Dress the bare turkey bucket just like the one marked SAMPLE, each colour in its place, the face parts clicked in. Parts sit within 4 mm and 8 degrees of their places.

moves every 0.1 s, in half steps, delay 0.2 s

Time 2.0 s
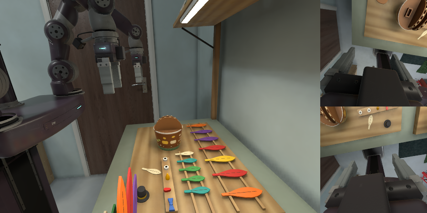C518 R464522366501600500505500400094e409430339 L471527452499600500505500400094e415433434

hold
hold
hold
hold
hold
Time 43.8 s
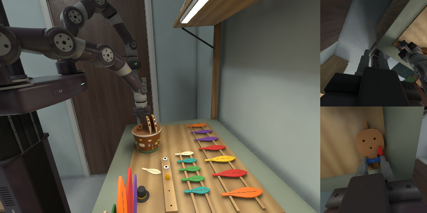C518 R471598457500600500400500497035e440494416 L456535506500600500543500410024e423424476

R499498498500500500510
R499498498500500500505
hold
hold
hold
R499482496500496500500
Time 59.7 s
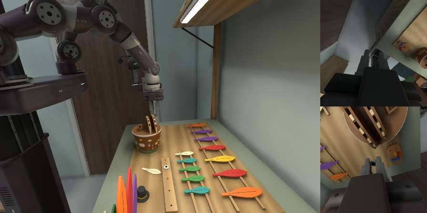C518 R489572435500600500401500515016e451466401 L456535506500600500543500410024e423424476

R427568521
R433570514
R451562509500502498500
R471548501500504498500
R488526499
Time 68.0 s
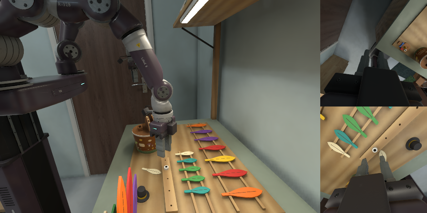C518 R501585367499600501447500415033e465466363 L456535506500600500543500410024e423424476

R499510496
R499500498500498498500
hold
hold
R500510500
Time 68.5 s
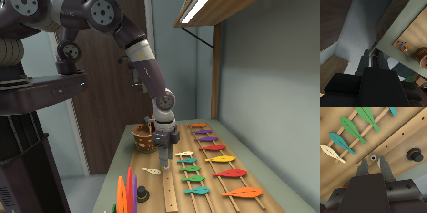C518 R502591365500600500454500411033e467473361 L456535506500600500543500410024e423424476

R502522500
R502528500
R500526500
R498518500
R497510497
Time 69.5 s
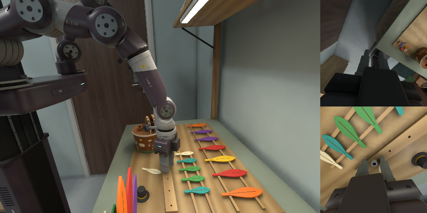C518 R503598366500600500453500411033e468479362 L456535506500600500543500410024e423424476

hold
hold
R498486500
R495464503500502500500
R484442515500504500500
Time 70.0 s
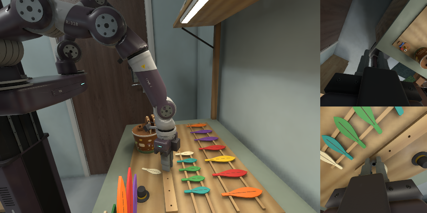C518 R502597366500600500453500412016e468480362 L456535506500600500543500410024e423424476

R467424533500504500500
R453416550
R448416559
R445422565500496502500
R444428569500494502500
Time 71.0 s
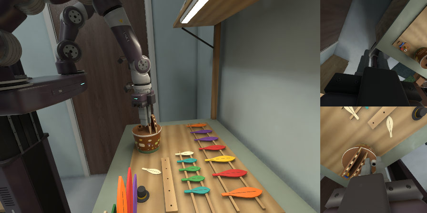C518 R482562394501600500456500410016e451446378 L456535506500600500543500410024e423424476

R465508603501492502500
R475530601
R483550597
R491568588502502499500
R499580580502504499500
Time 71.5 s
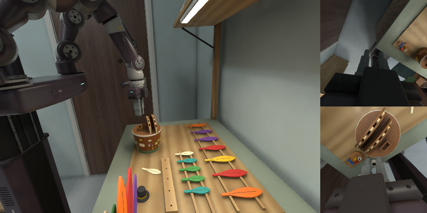C518 R473564421500600499462499408016e443448394 L456535506500600500543500410024e423424476

R506586569502506499500
R510592560502510499500
R510586544502510499500
R506570526504508499500
R503544513505506497500
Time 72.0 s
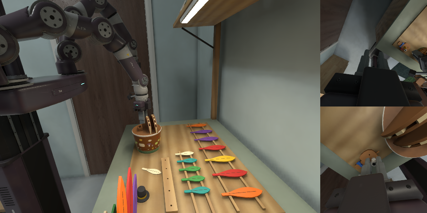C518 R475586441499600498456498410016e444472408 L456535506500600500543500410024e423424476

R499520504502504499500
R498504500
hold
hold
R499500498
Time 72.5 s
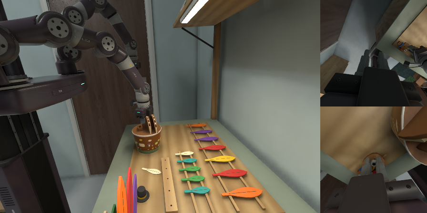C518 R476594443500600500453500412016e445484410 L456535506500600500543500410024e423424476

R497504497
R497506495
R499504498
R499502498
R499502498
hold
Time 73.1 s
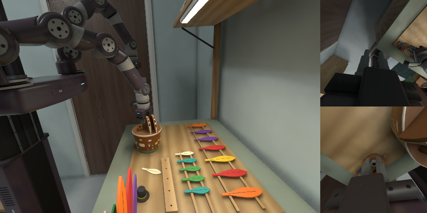C518 R476596443500600500453500412016e445485410 L456535506500600500543500410024e423424476

R499500498
R497502497
hold
R498502500
R498506500
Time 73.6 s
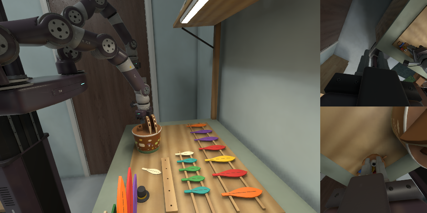C518 R476596443500600500453500412016e445486410 L456535506500600500543500410024e423424476

R499508498
R499508498
R499506498
R499498498
hold
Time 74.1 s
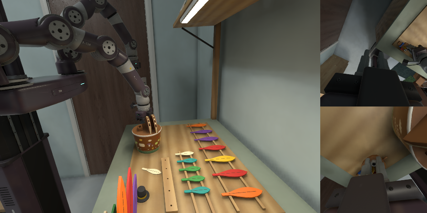C518 R476598443500600500453500412016e445487410 L456535506500600500543500410024e423424476

hold
hold
hold
hold
R499498498500500500510
R499498498500500500506
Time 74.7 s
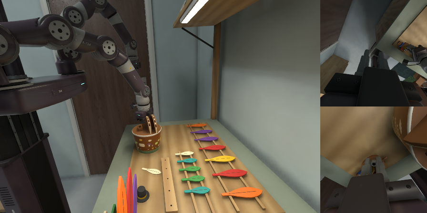C518 R476598443500600500453500412016e445487410 L456535506500600500543500410024e423424476

hold
hold
R498492500
R499474498500496500500
R503450497500490500518
R512422495500480500500
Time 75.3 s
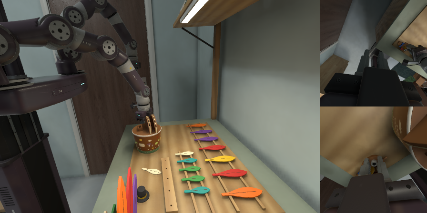C518 R476598443500600500453500412022e445487410 L456535506500600500543500410024e423424476

R519404490500474500500
R527398482500474500500
R532400471500474500500
R538406456500476500500
R539416442500478500500
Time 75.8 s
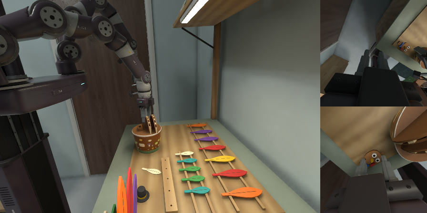C518 R480577441500600501469501405040e445469406 L456535506500600500543500410024e423424476

R540432428500478500500
R542450413498480500500
R542470403498484500500
R539488398498488500500
R536506396498492500500
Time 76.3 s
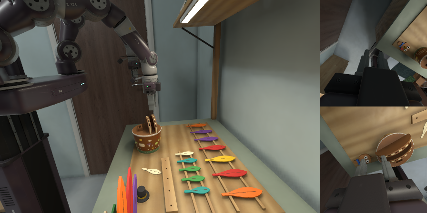C518 R491558425501600501490502401040e449453394 L456535506500600500543500410024e423424476

R534518395500494498500
R531528397
R531534398499498498500
R529542400
R526548401
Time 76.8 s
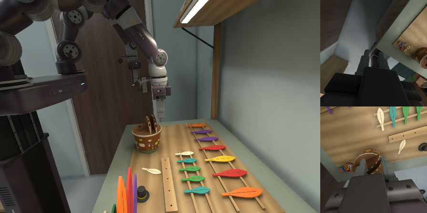C518 R500560398502600502497502400040e456451379 L456535506500600500543500410024e423424476

R526550403
R525554405499500498500
R525560407
R522562411499498498500
R521564415499496498500
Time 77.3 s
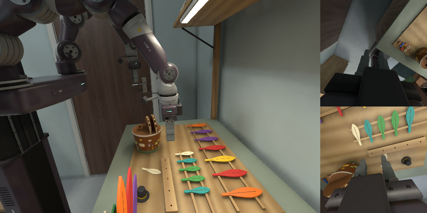C518 R508573373502600501498501400040e464460365 L456535506500600500543500410024e423424476

R519566424499492498500
R513560448499492498500
R507546471499492498500
R503526488
R499508498499498498500
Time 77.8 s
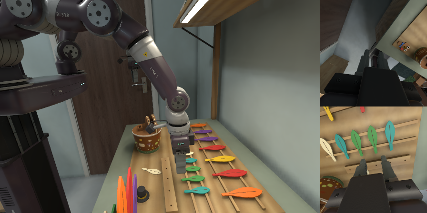C518 R513589353502600501503501400040e469477353 L456535506500600500543500410024e423424476

hold
hold
R499510498
R500522498
R500522498
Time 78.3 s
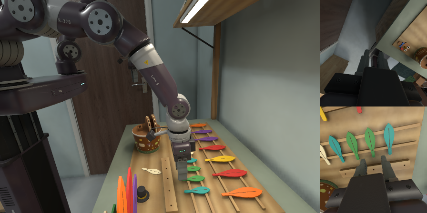C518 R513593352503600500505500400040e469480352 L456535506500600500543500410024e423424476

R498514500
R498508500
R498506500
R500506500
R500508498
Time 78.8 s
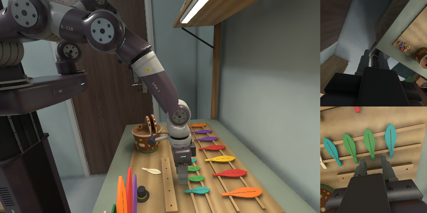C518 R514598352503600500505500400040e470484352 L456535506500600500543500410024e423424476

hold
hold
hold
R496498499
R498498500500500500460
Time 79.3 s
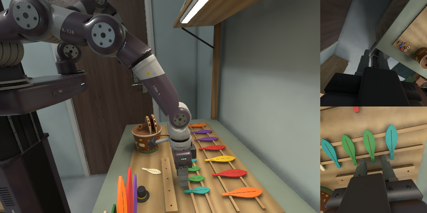C518 R514599352503600500505500400040e470486352 L456535506500600500543500410024e423424476

R498498500
hold
hold
R498494500 L499498498500498500500
R498478500500500498500 L500498492499486498500
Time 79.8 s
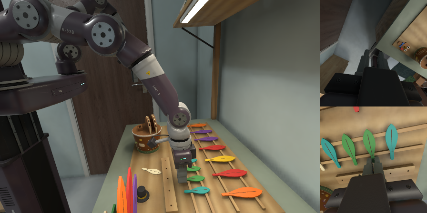C518 R514599352503600500505500400008e470486352 L456535506500600500543500410024e423424476

R498458501499498494500 L507496481497472495500
R494444515499488477500 L521494449496458493500
R490440534498478458500 L536492420492450490500
R485438552498470448500 L543492401488452489500
R483438562498468448500 L546492396488458491500
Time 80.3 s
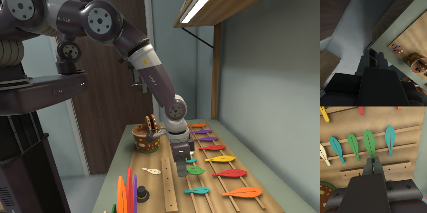C518 R514592353511599500509499400008e468476353 L459535501503600499560497420024e423423474

R483440570498466448500 L546492394485464494500
R484442574498466448500 L548492394483466496500
R483444576500466449500 L550492395482466498500
R483444578501466447500 L549492393482466500500
R485444579501468445500 L547490392479468501500
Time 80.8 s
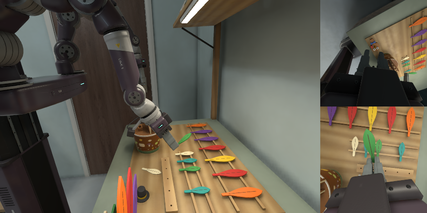C518 R510575370555583508534486407008e458461363 L471533474511599491585486449024e426421462

R485444579502468443500 L549490393479466503500
R483446578502470443500 L549492393478464505500
R484448574504472441500 L548492394479462509500
R487452569504476441500 L548490394479458511500
R487458561506480444500 L548490394478454515500
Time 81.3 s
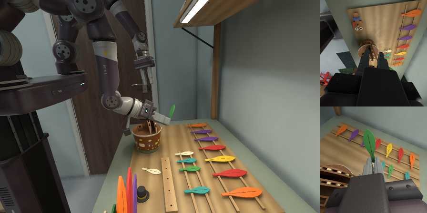C518 R505560391583548528547465419008e451464373 L485531446512597480597484482024e433423452

R490470543506486452500 L545492402477450517500
R494484523505492464500 L540492413477448519500
R498494510503496480500 L525494440482454516500
L511496470487466511500
L503496488493480504500
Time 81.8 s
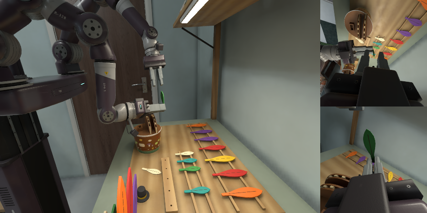C518 R503551405590507543540448425008e449478380 L497530420509594467596500527024e441428443

L499498498496494501500
L498498500498500500500
hold
hold
hold
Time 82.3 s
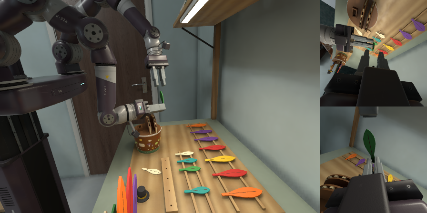C518 R503551405590504543539447425008e449480380 L499529417510592463591507542024e442429442

L499508498
L497520495
L498530491
L499536487
L498532489
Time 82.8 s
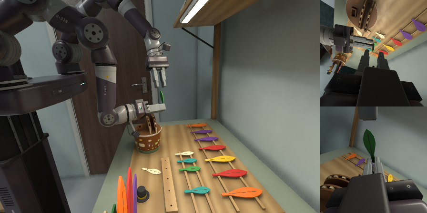C518 R503551405590504543539447425008e449480380 L499532416510592463591507542024e443430442

L498522491
L497512495
L497504497500500500476
L498500500
hold
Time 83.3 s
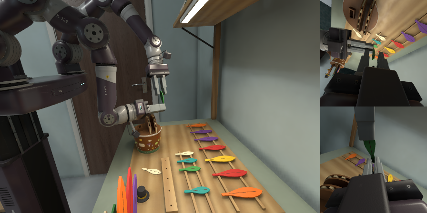C518 R503551405590504543539447425008e449480380 L499539414510592463591507542024e447435440

hold
R498498500500500498516
hold
R496498499500500500500
hold
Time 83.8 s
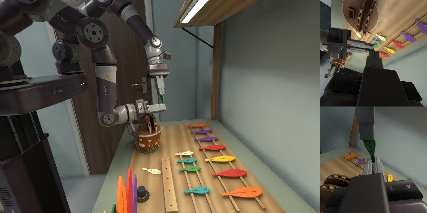C518 R503551405590504543539447425019e449480380 L499539414510592463591507542002e447435440

R496498499 L496496501
R483498492499500504500 L494486509499500498500
R474498479500502510516 L487478521497502497500
R493508463501508529500 L468488539491504496500
R518524451501516546500 L452506554485506494500
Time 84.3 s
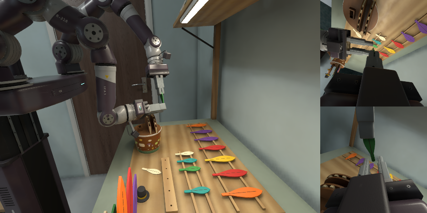C518 R501551405590505543539447425024e448479380 L499538415510592463591507542002e446434441

R536542445503522556500 L444524560485508494500
R542558444502526558500 L443538558485508492500
R541568448502528558500 L441546556486506490500
R532574452504528559500 L440550551486506490500
R521574458504526561500 L445554540484510488500
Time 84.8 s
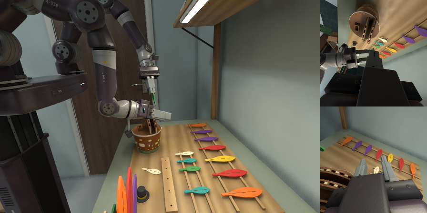C518 R507560392586540531545466417040e452468373 L487541428513586451593506536002e442433452

R514572460502526560500 L453558525485512486500
R507566465500528558500 L473550502490512491500
R499560471500528558500 L492534482497508495500
R496548474500528560500 L500516482500504498500
R493534480498528559500e542516498 Le501506496
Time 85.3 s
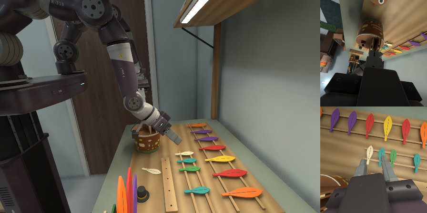C518 R513580381559579514534491406040e459468368 L475555436517577438596501528002e444446465

R490522483494528556500e543518502 Le496502499
R489516485493526552500
R494518490493520537500
R497522497497510522500
R496516499498504510500
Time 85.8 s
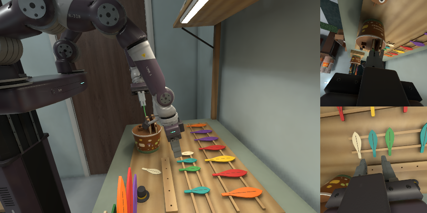C518 R512590376514599502510501401040e468473368 L476558434517576438597500526002e445448464

hold
R498498500
hold
L499498498500500500509
R500500500 L497498495
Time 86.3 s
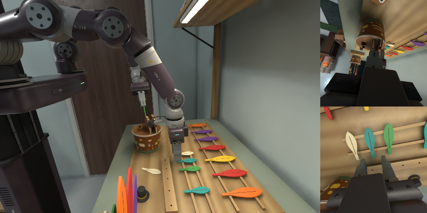C518 R512593376503600500505500400040e469479368 L476558434516576438597500526002e445448464

R500504500 L496496493
R498504500 L498498493498500500500
R499504498 L499500494
R500504498 L499502494
R500506500502500499500 L499504494
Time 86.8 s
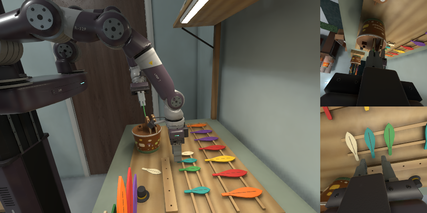C518 R512594376503600500505500400040e469480368 L475558433516576437597500526003e445448463

R498506500
R498506500 L499500498
R498504500
R498506500 L500500498
R498506500 L501500496
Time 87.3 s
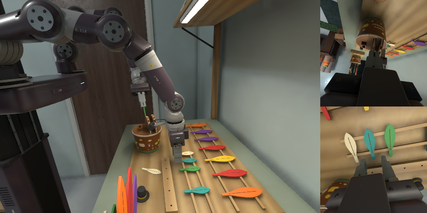C518 R513596376504600501505501400040e469482368 L476558432517576437597500526003e445449463

R500506500 L499502494
R500504498 L498504491
R499506498 L498506491
R496506499 L500504492
R498504500 L500504492
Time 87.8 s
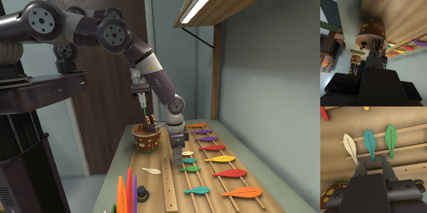C518 R513598376504600501505501400040e470484368 L476559431516576437597501526003e446450462

R498502500 L500504492
R498502500 L498504491
R498502500 L498504493
L499502494
hold
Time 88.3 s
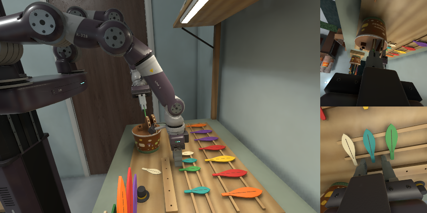C518 R513599376504600501505501400040e470486368 L477561429516576437597500526003e447451461

hold
hold
R498498500500500500460 L498498500500500500510
L498498500500500500507
hold
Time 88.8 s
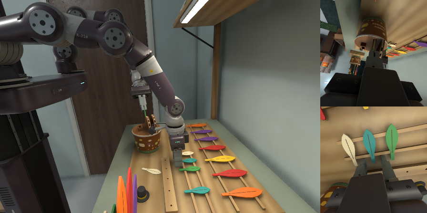C518 R513600376504600501505501400039e470486368 L477561429516576437597500526003e447451460

hold
L494490507
L491472520
L491460527504510491515
L496458524510526478500
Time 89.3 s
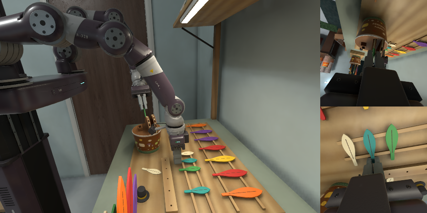C518 R513600376504600501505501400008e470486368 L476560430516576437597501526009e447451461

L503460513514538466500
L510464502517544463500
R499488498 L514466493517548463500
R499468498 L517466490517550463500
R497450505501494486500 L519466488517550465500
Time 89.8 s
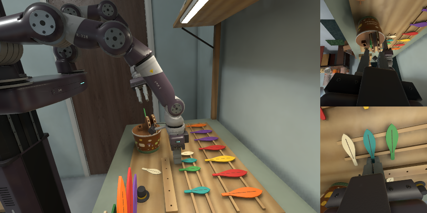C518 R513599376504600501505500400008e470486368 L477550434518578441597474496024e440442461

R494438515506486466500 L520466486517550465500
R491430527509480453500 L520466484517552465500
R490424534508478449500e458424512 L520466484517552465500
R488424542507476446500e451442515 L521466482516552467500
R486426548509474445500 L523466483516552467500
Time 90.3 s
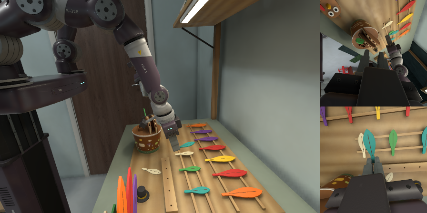C518 R512584380530595507516502401008e466469369 L483541431518581445570450449024e436436456

R488426551509474445500 L523468483516552467500
R490428551509476445500 L523468481516552467500
R490428551507478444500 L523468481516552469500
R489428553510478443500 L523468481516552469500
R489430553510478443500e489512510 L523468483516552469500e507482487
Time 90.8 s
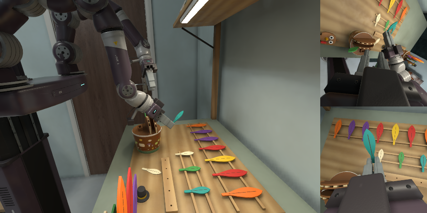C518 R509564393568569524538495407008e455457374 L490533426517584449520446418024e433434451

R490432551510480441500 L521470482516554469500
R491438547510484441500 L521470480518554469500
R490444543512486441500 L521472482518554469500
R492454533511488447500 L521470482515554471500
R495472521508492459500 L518472484515554471500
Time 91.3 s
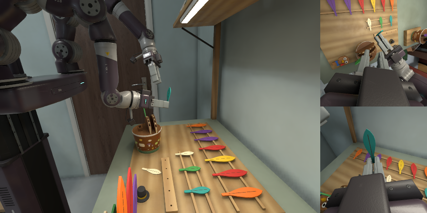C518 R506546406588525541546479414008e450462380 L496525422517587454462462415024e434430448

R498486510507496473500 L518476486517554471500
L514478485517554473500
L509482488514548477500
R498500500 L504488493513538481500
L500494498507524487500
